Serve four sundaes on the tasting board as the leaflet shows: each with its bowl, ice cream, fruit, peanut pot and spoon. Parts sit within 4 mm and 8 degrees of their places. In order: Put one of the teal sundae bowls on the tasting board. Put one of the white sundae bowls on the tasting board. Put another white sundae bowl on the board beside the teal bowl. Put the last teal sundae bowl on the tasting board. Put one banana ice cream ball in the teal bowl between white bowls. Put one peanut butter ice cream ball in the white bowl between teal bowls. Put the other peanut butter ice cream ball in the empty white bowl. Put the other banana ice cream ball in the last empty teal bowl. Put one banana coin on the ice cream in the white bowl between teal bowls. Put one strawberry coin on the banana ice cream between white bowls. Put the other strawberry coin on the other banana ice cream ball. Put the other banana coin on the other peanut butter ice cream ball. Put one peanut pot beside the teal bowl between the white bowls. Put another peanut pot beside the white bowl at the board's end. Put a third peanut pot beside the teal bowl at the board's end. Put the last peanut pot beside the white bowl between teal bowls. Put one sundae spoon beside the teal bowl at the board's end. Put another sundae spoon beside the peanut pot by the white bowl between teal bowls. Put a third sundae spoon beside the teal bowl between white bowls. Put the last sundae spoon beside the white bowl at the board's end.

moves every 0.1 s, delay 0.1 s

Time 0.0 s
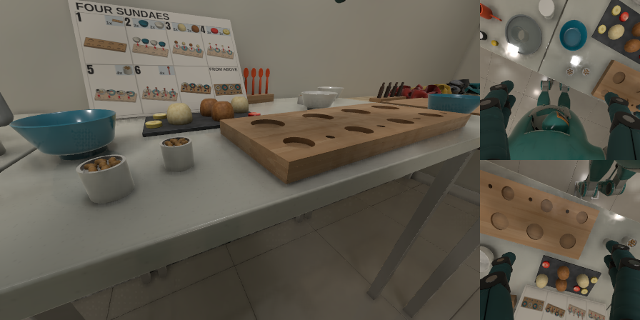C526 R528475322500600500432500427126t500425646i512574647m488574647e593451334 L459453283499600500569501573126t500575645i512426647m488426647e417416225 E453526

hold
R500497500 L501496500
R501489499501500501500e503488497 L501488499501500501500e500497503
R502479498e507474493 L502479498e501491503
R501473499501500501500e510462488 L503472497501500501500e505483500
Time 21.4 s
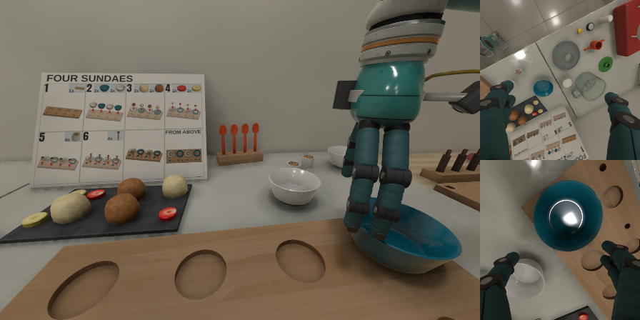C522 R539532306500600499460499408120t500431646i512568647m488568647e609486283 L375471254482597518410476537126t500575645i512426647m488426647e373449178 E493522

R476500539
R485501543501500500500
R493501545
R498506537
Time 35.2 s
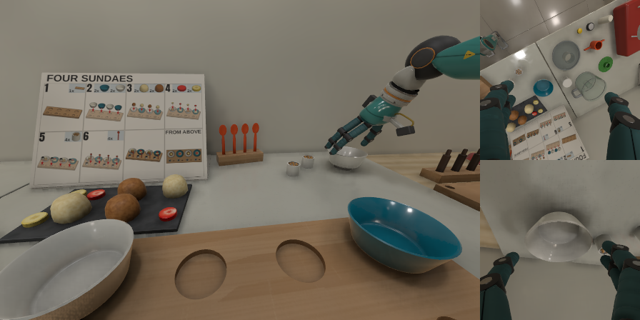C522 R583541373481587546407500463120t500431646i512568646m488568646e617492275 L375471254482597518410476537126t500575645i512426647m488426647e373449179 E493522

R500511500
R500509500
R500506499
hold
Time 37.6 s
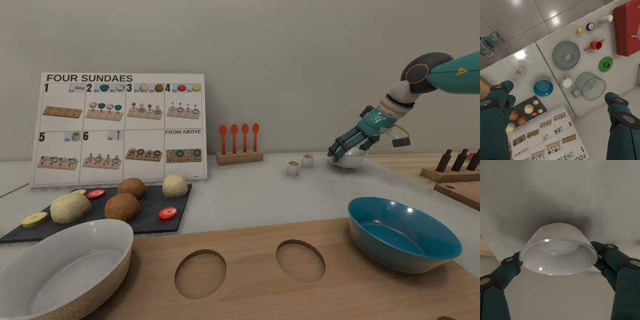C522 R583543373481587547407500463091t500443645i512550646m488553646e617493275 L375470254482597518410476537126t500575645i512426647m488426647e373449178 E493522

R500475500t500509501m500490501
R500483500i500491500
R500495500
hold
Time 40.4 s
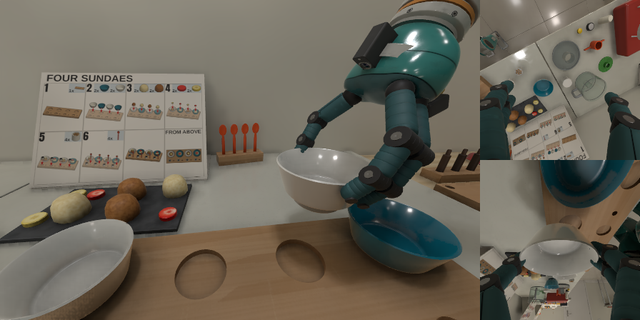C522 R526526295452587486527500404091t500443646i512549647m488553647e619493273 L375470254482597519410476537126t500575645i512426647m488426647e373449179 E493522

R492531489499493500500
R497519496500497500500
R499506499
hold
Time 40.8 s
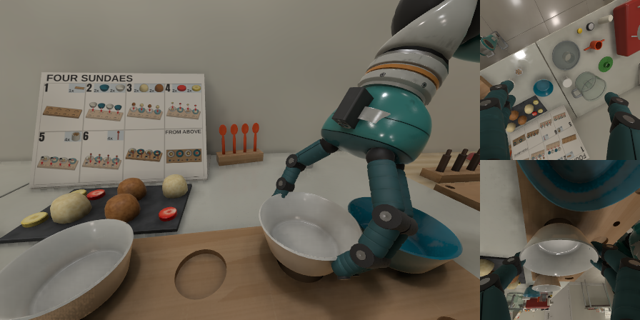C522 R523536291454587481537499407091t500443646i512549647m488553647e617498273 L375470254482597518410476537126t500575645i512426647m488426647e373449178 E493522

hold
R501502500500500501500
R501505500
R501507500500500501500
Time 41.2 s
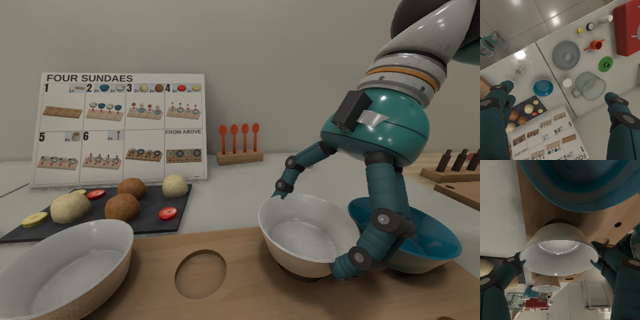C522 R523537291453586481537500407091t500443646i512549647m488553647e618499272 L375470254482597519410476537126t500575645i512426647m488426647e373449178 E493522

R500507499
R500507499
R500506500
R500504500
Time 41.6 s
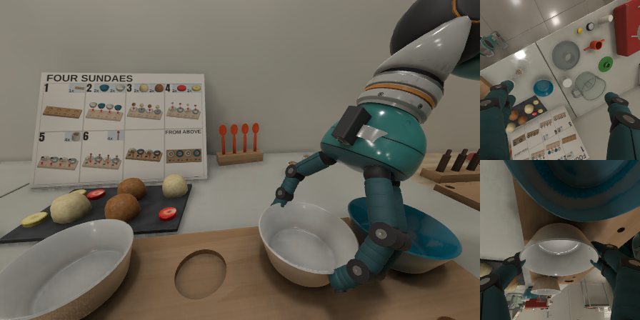C522 R523540290453586481537500407091t500443646i512549647m488553647e618500271 L375470254482597519410476537126t500575645i512426647m488426647e373449178 E493522

hold
R500501500
hold
Rt500507501i500495500m500493500
Rt500502500i500498500m500498500
Rt500499500i500501500m500501500
Rt500498500i500502500m500502500
Rt500497500i500503500m500503500
Rt500496500i500504500m500504500
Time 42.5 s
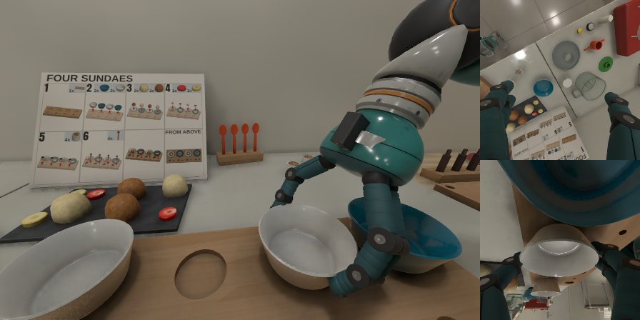C522 R523541290453586481537500407095t500441645i512551647m488555647e618501271 L375470254482597518410476537126t500575645i512426647m488426647e373449179 E493522

Rt500491500i500512500m500509500
Rt500495500
Ri500509500
hold
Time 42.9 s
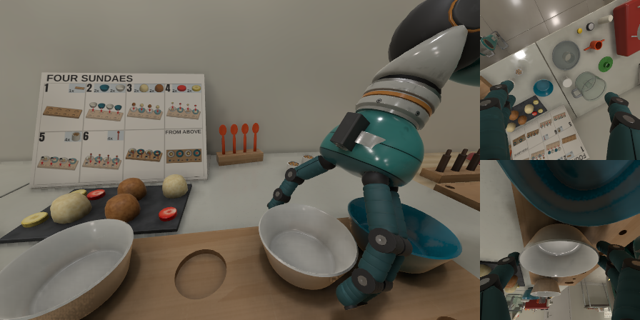C522 R523541290453586481537500407112t500435646i512563647m488563647e618501271 L375470254482597519410476537126t500575645i512426647m488426647e373449178 E493522

hold
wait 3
E509500
E532500
E560500
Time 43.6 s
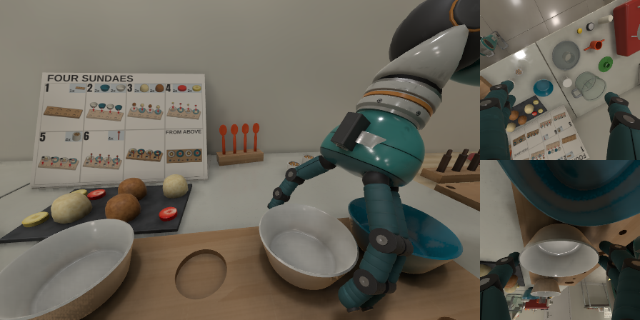C522 R524541290452586482535500406112t500435645i512564647m488563647e619501268 L375470257482597519411476539126t500575645i512426647m488426647e372449181 E494522

E579500
E577500
E554500
hold
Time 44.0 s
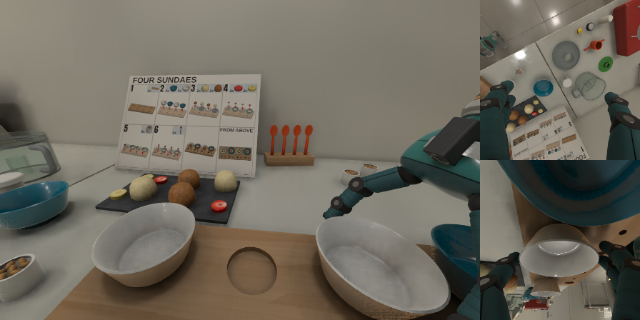C522 R540541282449586496508500400112t500435645i512564647m488563647e625501236 L387470290488597523425476562126t500575645i512426647m488426647e364449219 E510522

hold
hold
hold
hold
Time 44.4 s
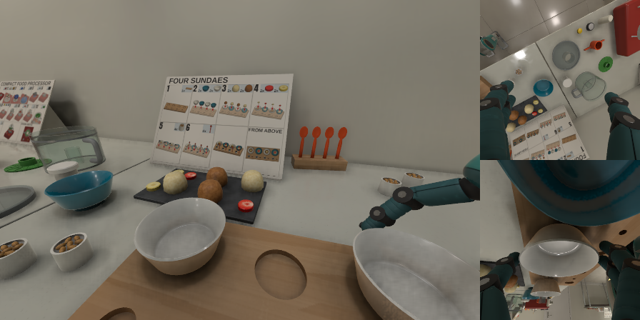C522 R545541278449586501499500400112t500435645i512564647m488563647e625501224 L394470301490597524432476569126t500575645i512426647m488426647e364449232 E516522

hold
R500495500 L508517507498504499500t500497500i500503500m500503500
R500489500 L516534515496508499500t500495500i500505500m500505500
R501483500 L519541519495510499500t500495500i500505500m500505500
R505480498500501500500 L520543520495511498500t500497501i500502501m500502501
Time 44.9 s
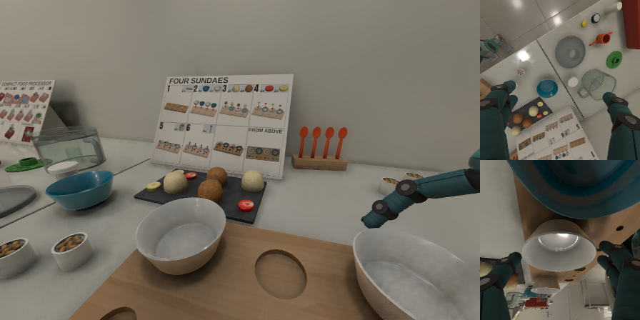C522 R545537278449586501499500400112t500435645i512564647m488563647e625500224 L399480306493598521437479575124t500571646i512430647m488430647e364449234 E516522

R516476492500507498500 L521544520495511498500t500489503i500508502m500508502
R527473486501513496500 L521543519495511498500t500498501i500502501m500502501
R534472483502516495500 L521543519496511499500t500492501i500507501m500507501
R536473481502516495500 L520544520496510499500t500505498i500496499m500496499
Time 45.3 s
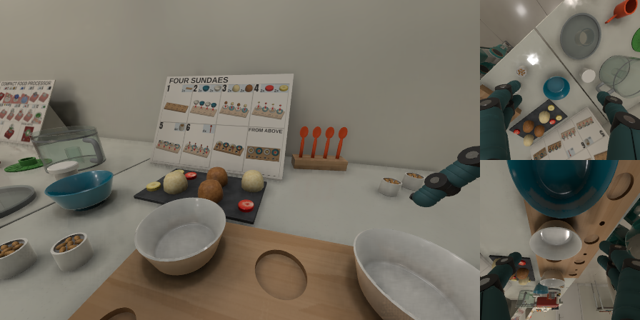C522 R554526274454588509485502401112t500434645i512564647m488563647e630491218 L408500314498599513450488586113t500565648i512435648m488435648e366448244 E516522

R537474481501516494500 L520544520495510499500t500499500i500501500m500501500
R537474481501516494500 L521544520495511500500t500506498i500496498m500496498
R537474481501517494500 L521544520495511500500
R537475481500517494500 L520542519496510500500e517510536
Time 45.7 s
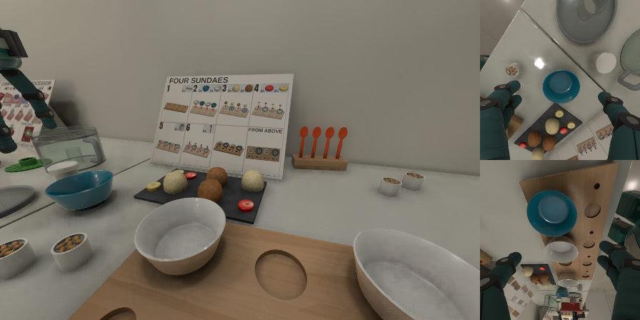C522 R572513265468592523458508410112t500434645i512564647m488563647e635467192 L418522324500600504467496594117t500568646i512434647m488434647e373452264 E516522

R534477483499515495500 L515536514497508500500e515508528
R530479485499513495500 L510529510498505500500e511509520
R531478485499513495500e462433461 L506522506499503500500e508507512
R534475483499515495500e459445462 L502510503
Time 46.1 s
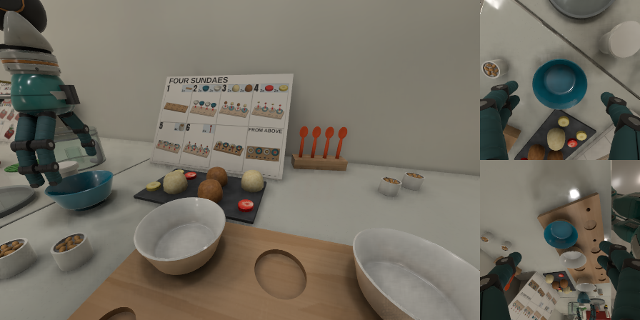C522 R587504258481594527440511421112t500435645i512564647m488563647e624438172 L423535329500600500476500597120t500569645i512432646m488432646e378455274 E516522

R537473481499516494500e464464465
R538474481499516494500e470477471
R538475482498517494500e477486477
R537474482497517494500e488499481
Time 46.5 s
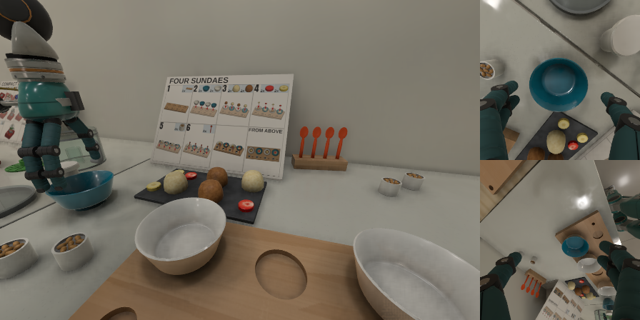C522 R603492250496596529423516438112t500435645i512564647m488563647e610426159 L423536329500600500476500597120t500569645i512432646m488432646e378455274 E516522

R537475482497517494500e498509485
R538475482496517494500e501509489
R538474482496517494500e503508494 L501499500
R537474482496517494500e503505498
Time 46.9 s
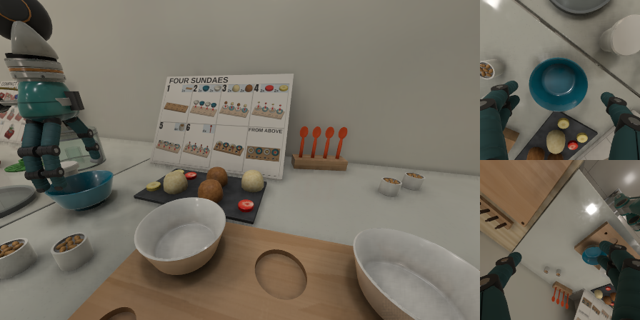C522 R618482242509597524412519456112t500435645i512564647m488563647e609429154 L423536329500600500476500597120t500569645i512432646m488432646e378455274 E516522

R535476484496516495500e505505501
R532478485496514496500e506503504
R525484489496510497500e503500505
R512492495498505498500e501499503
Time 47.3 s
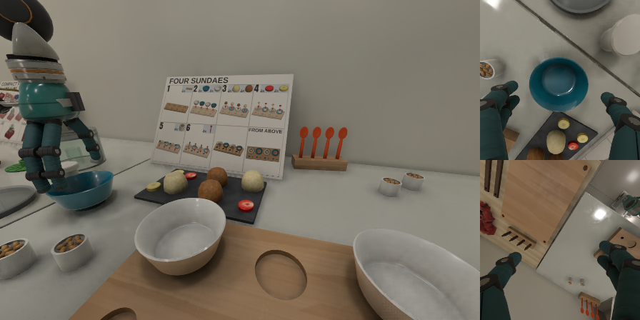C522 R634471235520597515406523476112t500435645i512564647m488563647e611431154 L423536329500600500476500597120t500569645i512432646m488432646e378455274 E516522

hold
hold
hold
hold
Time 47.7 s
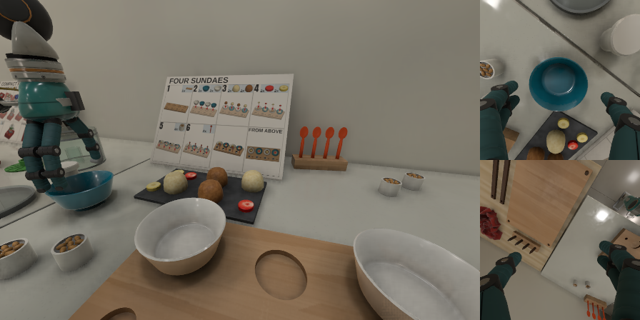C522 R634471235521597514406524477112t500435645i512564647m488563647e611431154 L423536329500600500476500597120t500569645i512432646m488432646e378455274 E516522

hold
R501500500
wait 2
R500501500
hold
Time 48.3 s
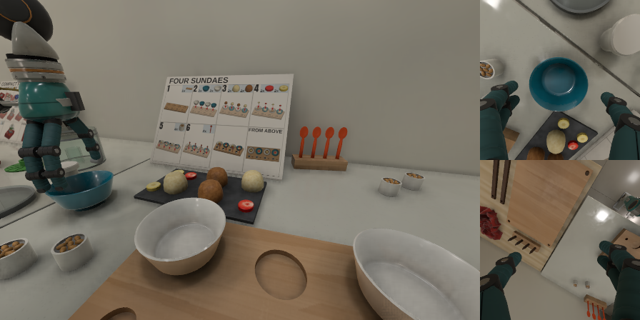C522 R635471235521597514406524477112t500435645i512564647m488563647e611431154 L423536329500600500476500597120t500569645i512432646m488432646e378455274 E516522

R500500500 L500501500
L500509499
L501518497499500500500
L501519497
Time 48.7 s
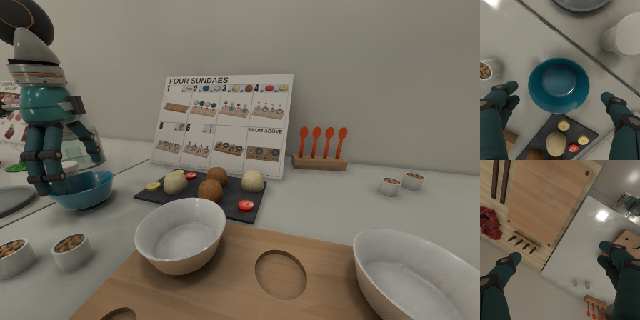C522 R635471235521597514406524477112t500435645i512564647m488563647e611431154 L424540328500600500476500597120t500569645i512432646m488432646e379456275 E516522

L501514499
L500511500
L500509500
L500506500
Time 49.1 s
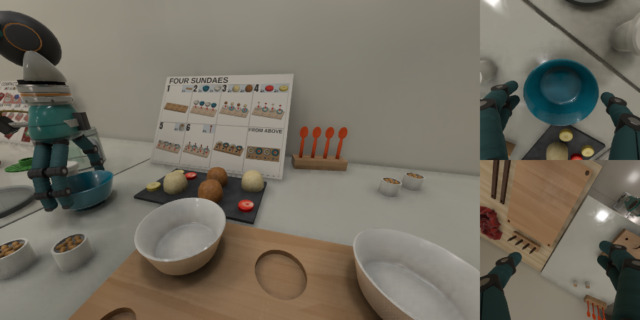C522 R635471235521597514406524477112t500435645i512564647m488563647e611431154 L424545328500600499476501597120t500569645i512432646m488432646e379458276 E516522

hold
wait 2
Lt500494500i500506500m500506500
hold
Lt500495500i500505500m500505500
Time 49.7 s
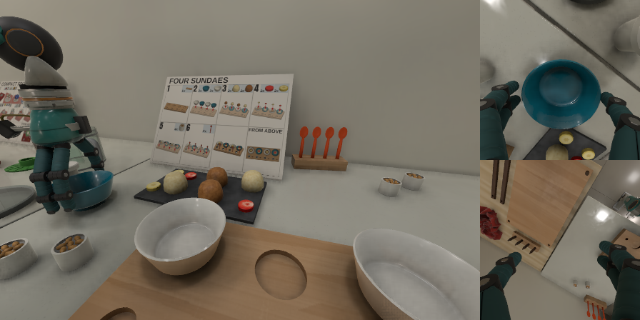C522 R635471235521597514406524477112t500435645i512564647m488563647e611431154 L424546328500600499476501597111t500565646i512437646m488437646e379459276 E516522

Lt500497500i500505500m500505500
Li500505500m500505500
Lt500498500i500505500m500506500
Lt500497500i500506500m500506500
Lt500497500i500506500m500506500
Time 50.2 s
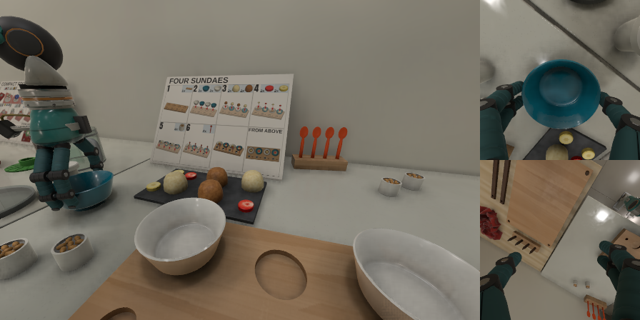C522 R635471235521597514406524477112t500435645i512564647m488563647e611431154 L424546328500600499476501597101t500561646i512443646m488443646e379459276 E516522

Lt500496500i500506500m500506500
Lt500501500i500506500m500506500
Li500501500m500506500
Lt500497500i500502500m500502500
Lt500492501i500503501m500503501
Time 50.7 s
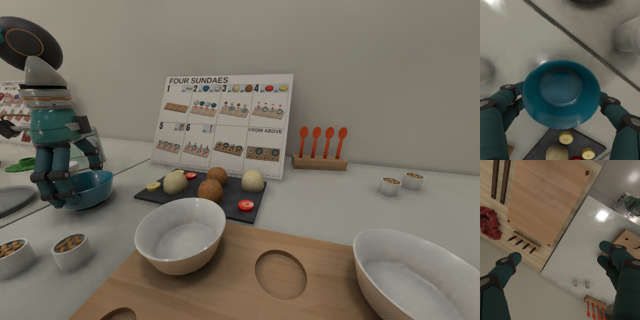C522 R635471235521597514406524477112t500435645i512564647m488563647e611431154 L424546328500600499476501597095t500561646i512448646m488450646e379459276 E516522

Lt500488501i500506501m500505501
Lt500489501i500508501m500507501
Lt500489501i500510500m500509500
L500496500
L500490500
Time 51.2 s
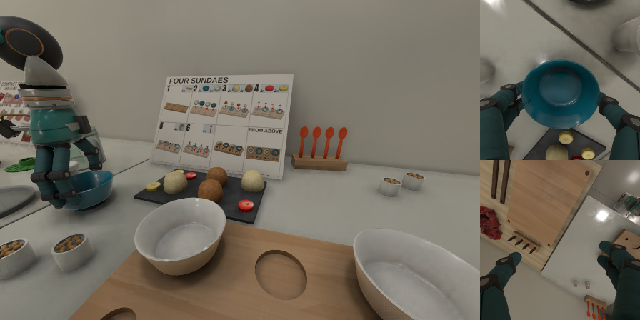C522 R635471235521597514406524477112t500435645i512564647m488563647e611431154 L424545328500600499476501597091t500558646i512449647m488449647e379458276 E516522

L500482500
L500476500
L500477500
L500488500
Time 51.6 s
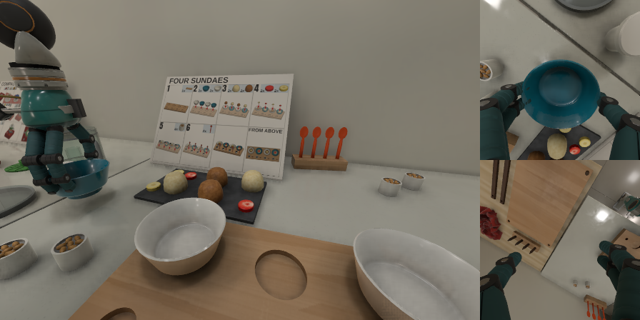C522 R635471235521597515406524477112t500435645i512564647m488563647e611431154 L424537328500600500476500597091t500558646i512449647m488449647e378456274 E516522

hold
L500500500
hold
L505492498
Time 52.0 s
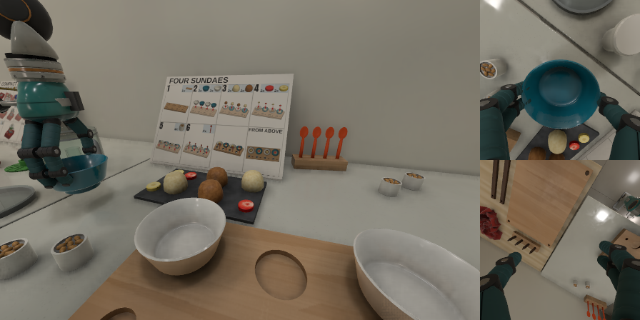C522 R635471235521597514406524477112t500435645i512564647m488563647e611431154 L424536328500600499476501597091t500558646i512449647m488449647e378456274 E516522

L515475493
L525464488
L533465484
L540473482
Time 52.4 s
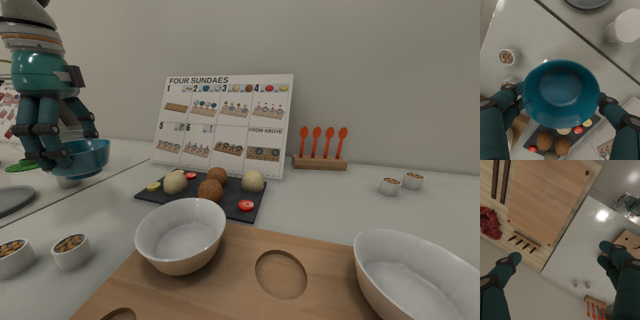C522 R635471235521597515406524477112t500435645i512564647m488563647e611431154 L434523324500600500476500597091t500558646i512449647m488449647e379452274 E516522

L545482480e517492516
L548491478e521493520
L549496477e525496523
L550499477499500500500e528498525
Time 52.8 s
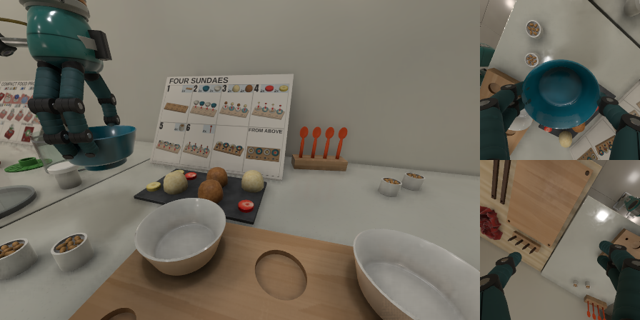C522 R635471235521597514406524477112t500435645i512564647m488563647e611431154 L455518314500600500476500597091t500558646i512449647m488449647e388449282 E516522

L549499478e532497525
L549500477e536496524
L549500477
L550499478
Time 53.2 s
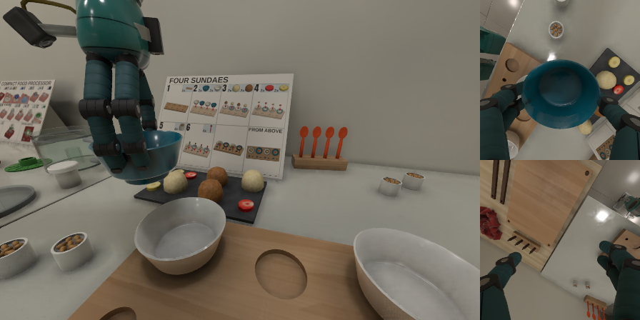C522 R635471235521597514406524477112t500435645i512564647m488563647e611431154 L474518306499600500476500597091t500558646i512449647m488449647e399448291 E516522

L549502478
L549502478
L548505478
L546513479
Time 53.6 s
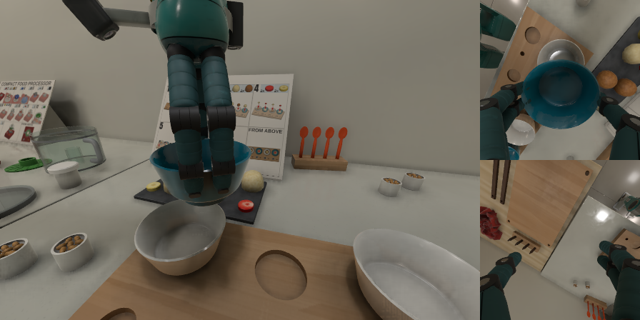C522 R635471235521597514406524477112t500435645i512564647m488563647e611431154 L498520295500600500476500597091t500558646i512449647m488449647e425448301 E516522

L543523481
L534530484e541514506
L521534490e528516504
L511528495
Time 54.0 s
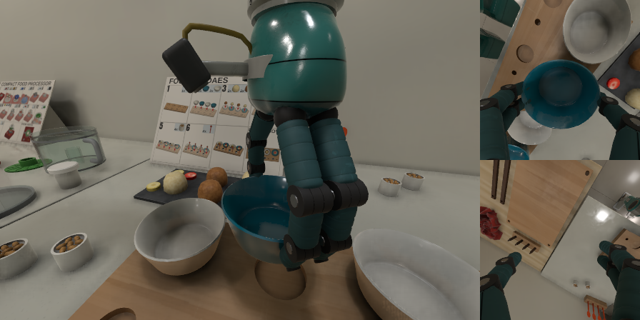C522 R635471235521597514406524477112t500435645i512564647m488563647e611431154 L513532288499600500476500597091t500558646i512449647m488449647e443455304 E516522

L504514498
L500502500
hold
hold
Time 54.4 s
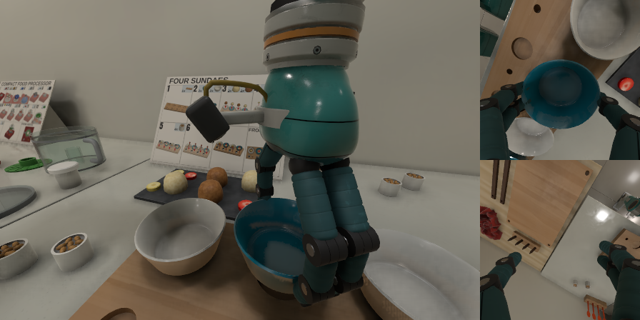C522 R635471235521597515406524477112t500435645i512564647m488563647e611431154 L514536287500600500476500597091t500558646i512449647m488449647e445457305 E516522

L500503500
L500506500
L500507500500500499500
L500508500
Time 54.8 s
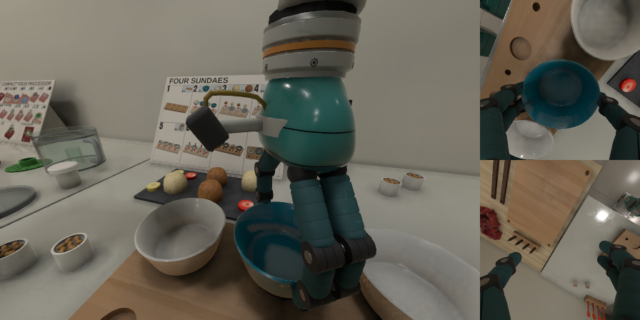C522 R635471235521597514406524477112t500435645i512564647m488563647e611431154 L515538287500600500476500597091t500558646i512449647m488449647e445458305 E516522

L500508500
L500507500
L500504500
hold
